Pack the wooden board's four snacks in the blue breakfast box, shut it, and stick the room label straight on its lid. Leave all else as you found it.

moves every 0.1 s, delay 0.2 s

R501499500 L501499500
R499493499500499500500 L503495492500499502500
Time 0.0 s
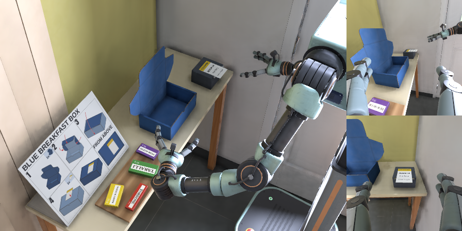C548 R587816617417529547548496588126t500425646i512574647m488574647e699775547 L506810508518507598597517481126t500575645i512426647m488426647e565770440

R496483498500498501500 L507488478500497505500
R493475498499497500500 L511478467501494509500
R490470498498496499500 L514468464503492511500
R488470500498496498500 L512463477503490510500
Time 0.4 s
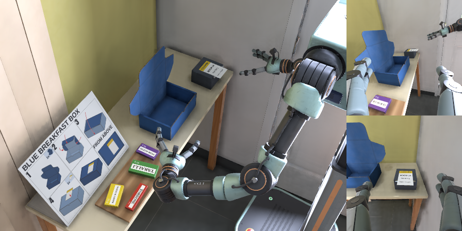C548 R585812617415529545546497589126t500425646i512574647m488574647e698775547 L507807502515508599596521484126t500575645i512426647m488426647e567768434

R488472503498496497500 L506462498503487508500
R487473505497496496500 L502464512502485506500
R485474506496496494500 L495475522498481502500
R484473507495497492500 L489486528494477497500
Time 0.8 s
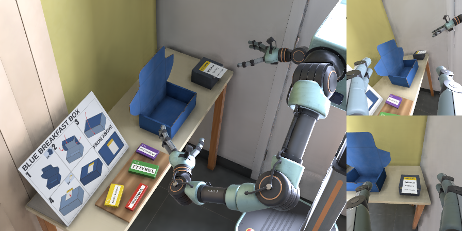C548 R580800616414534539541498591126t500425646i512574647m488574647e696776548 L510792495497505600594535500126t500575645i512426647m488426647e573749412

R484471507495496490500 L487496528490477494500
R485468504494494488500 L489507523484479492500
R488470502494494487500 L491512518481482491500
R493475501496494489500 L498512514482488490500
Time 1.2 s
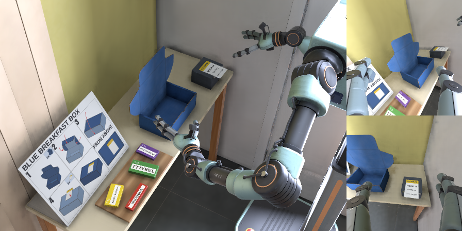C548 R573788619417547531535499594126t500425646i512574647m488574647e685782555 L505788506468518593591533525126t500575645i512426647m488426647e568731405

R496482500497495491500 L505510510485495490500
R498484499497495492500 L506507508486496491500
R498484498498495493500 L505504506487496492500
R499484498498495493500 L511499508486500491500
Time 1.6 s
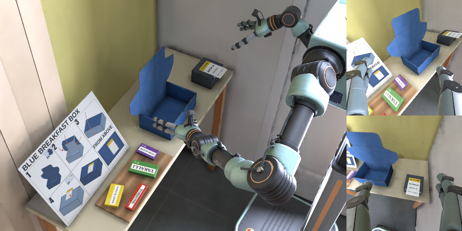C548 R570779619424561522528500596126t500425646i512574647m488574647e670786566 L504794511460545579591527531126t500575645i512426647m488426647e565729405

R500485497498495493500 L517495511484505490500
R501486497499495493500 L521493514484508489500
R501490498499496496500 L525486515486512489500
L529477515488516490500
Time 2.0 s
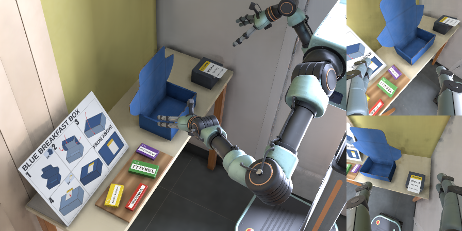C548 R569773617429569515521500598126t500425646i512574647m488574647e659786574 L509794515469566568595520524126t500575645i512426647m488426647e564733407

R502499500 L529472513489518492500
R502499500 L527472512492519493500
L521477509495515495500
L511488504497508498500
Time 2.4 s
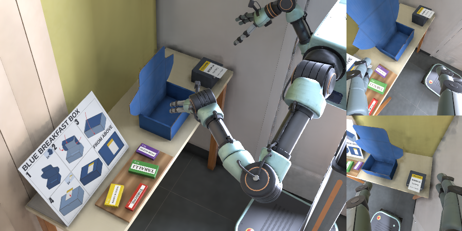C548 R569771617430571513518500598126t500425646i512574647m488574647e656786577 L521785521494580560600509498126t500575645i512426647m488426647e563746415

hold
L501499499
hold
hold
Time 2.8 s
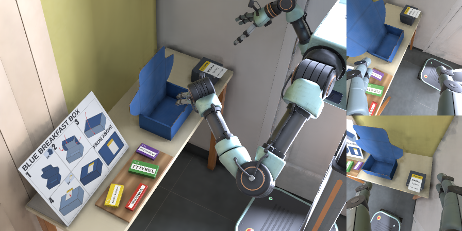C548 R569771617430571513518500598126t500425646i512574647m488574647e656786577 L525781523503582557599506487126t500575645i512426647m488426647e561753422

hold
R503499501
hold
L502499500
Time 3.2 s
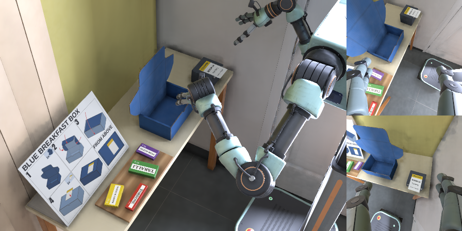C548 R569771617430571513518500598126t500425646i512574647m488574647e656786578 L525781523503582557599506488126t500575645i512426647m488426647e561753422

hold
hold
hold
B496504495
B487513485
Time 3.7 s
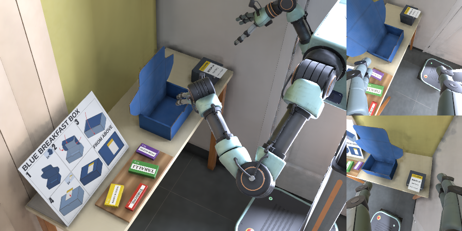C548 R569771617430571513518500598126t500425646i512574647m488574647e656786578 L525781523502582557599506488126t500575645i512426647m488426647e561753422

B477523473
B468532463
B461539456
B458543452
